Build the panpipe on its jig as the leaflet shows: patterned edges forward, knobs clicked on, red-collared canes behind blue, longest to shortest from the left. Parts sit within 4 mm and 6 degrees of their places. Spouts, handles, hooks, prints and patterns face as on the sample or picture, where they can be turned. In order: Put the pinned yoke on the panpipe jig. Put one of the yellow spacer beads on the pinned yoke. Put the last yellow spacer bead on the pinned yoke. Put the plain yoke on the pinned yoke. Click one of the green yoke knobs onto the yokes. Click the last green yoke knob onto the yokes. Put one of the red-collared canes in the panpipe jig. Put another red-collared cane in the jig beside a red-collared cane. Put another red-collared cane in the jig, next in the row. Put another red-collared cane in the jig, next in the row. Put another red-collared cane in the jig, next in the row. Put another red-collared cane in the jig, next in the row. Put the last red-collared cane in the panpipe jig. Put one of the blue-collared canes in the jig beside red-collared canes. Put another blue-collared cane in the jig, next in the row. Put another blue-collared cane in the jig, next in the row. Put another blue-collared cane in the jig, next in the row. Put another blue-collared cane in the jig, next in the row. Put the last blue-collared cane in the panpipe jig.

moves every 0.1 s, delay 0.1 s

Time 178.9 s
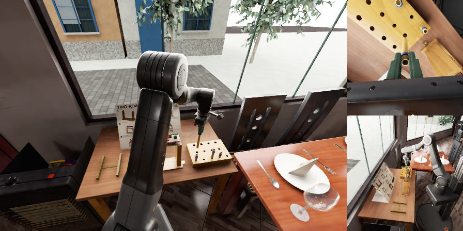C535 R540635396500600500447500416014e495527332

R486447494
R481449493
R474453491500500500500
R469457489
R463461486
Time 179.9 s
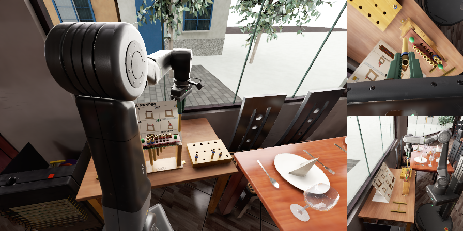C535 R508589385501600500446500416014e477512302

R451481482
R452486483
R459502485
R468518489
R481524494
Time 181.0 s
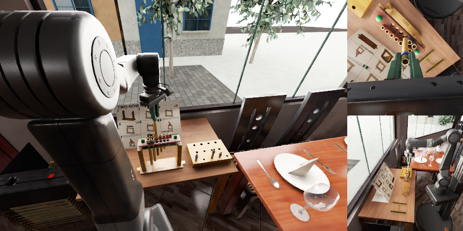C535 R480592376500600500447500416014e471510287

R499515500
R499518500
R500516499
R500512499
R500509499
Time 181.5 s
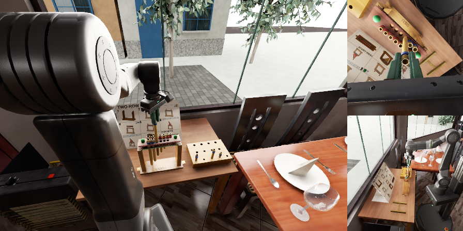C535 R480599376500600500447500416014e471510289

R500505500
hold
hold
hold
R499504499
R499509499
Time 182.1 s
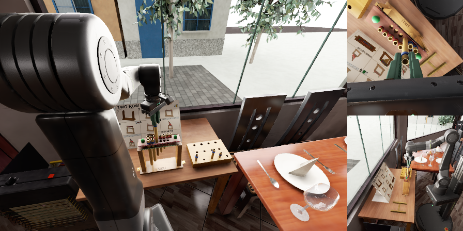C535 R481601376500600500447500416014e471510290

R499512499
R500512500
R500512500
R500512499
R499512499
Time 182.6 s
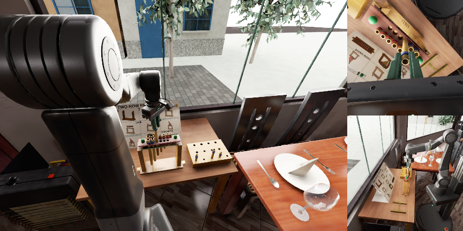C535 R480608376500600500447500415014e471511292

R499511500
R500512499
R500513499
R500518499
R500524500
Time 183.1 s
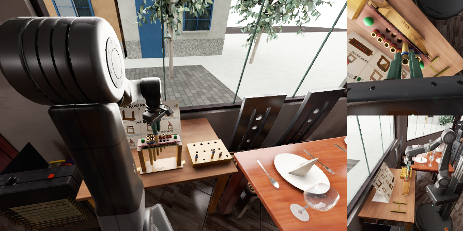C535 R480614376500600500447500415014e471511295

R500528500
R499528500
R499521499
R500513499501500500510
R500505499501500500504
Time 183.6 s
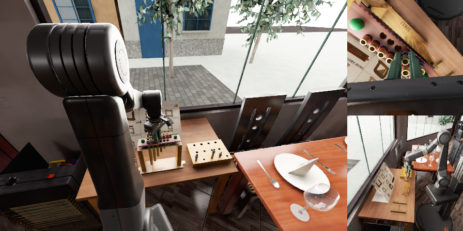C535 R480628376500600500447500415014e470513303

R500501499500500500500
hold
hold
hold
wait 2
R500491500
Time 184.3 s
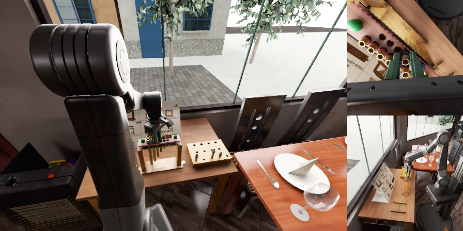C535 R480629376500600500447500415018e470513304

R502481500
R512474500
R525474501500500500507
R539488504
R549504505
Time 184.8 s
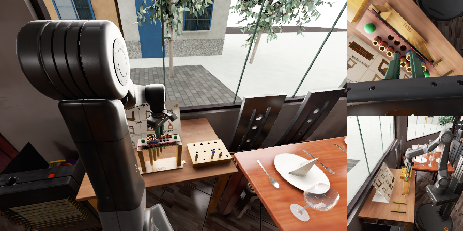C535 R486620377500600500447500415018e472512299

R554514506500499500500
R555515505
R555514505
R554514505
R554515505
